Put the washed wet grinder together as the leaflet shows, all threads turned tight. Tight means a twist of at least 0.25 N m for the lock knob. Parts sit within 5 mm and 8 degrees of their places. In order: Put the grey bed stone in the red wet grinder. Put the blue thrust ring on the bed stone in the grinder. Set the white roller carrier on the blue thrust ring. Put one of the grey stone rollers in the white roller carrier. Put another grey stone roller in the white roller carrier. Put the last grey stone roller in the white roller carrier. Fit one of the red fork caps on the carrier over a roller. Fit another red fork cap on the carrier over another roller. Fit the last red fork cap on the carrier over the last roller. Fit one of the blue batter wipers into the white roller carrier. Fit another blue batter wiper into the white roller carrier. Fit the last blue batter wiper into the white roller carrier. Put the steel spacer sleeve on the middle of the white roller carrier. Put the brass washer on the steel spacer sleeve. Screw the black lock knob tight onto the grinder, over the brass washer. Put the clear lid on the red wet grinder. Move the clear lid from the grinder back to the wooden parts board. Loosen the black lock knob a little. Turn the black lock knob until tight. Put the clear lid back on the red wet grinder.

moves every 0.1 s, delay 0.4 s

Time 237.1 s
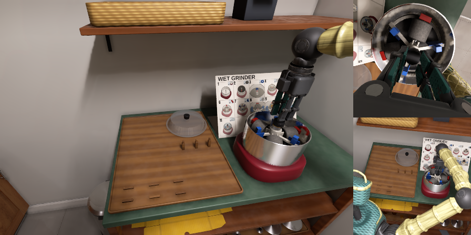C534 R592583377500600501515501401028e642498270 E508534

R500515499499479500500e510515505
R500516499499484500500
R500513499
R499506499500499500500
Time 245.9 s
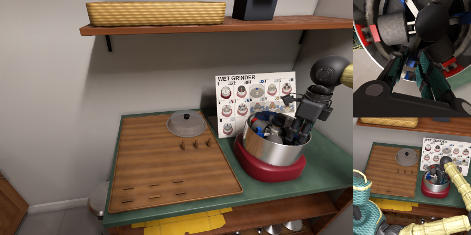C534 R603598363499600500575501566028e666528260 E508534

R496463504e493486501
R490463510e489483508
R484471518e484481518
R480483525e481483525
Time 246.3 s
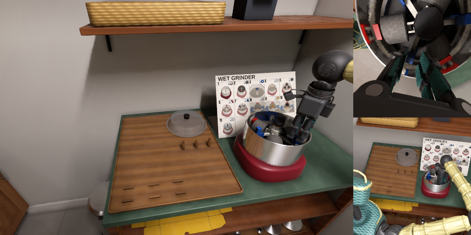C534 R603593363499600500575501566028e666527260 E508534

R478496526e481488527
R482506520500501500500
R490511511
R496510504
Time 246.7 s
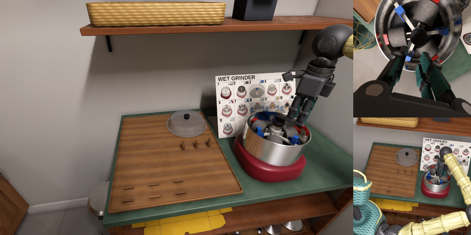C534 R599580368499600500575501566028e661521264 E508534

hold
hold
R499499500
hold
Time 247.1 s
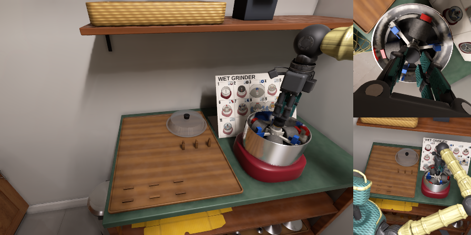C534 R592582376499600499576501565028e655517273 E508534

R500500500500500500525
hold
hold
hold
hold
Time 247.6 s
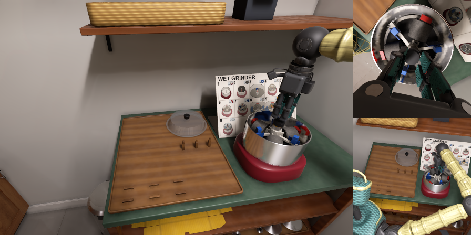C534 R592582376499600500576501565028e655517274 E508534

hold
hold
hold
R499504500
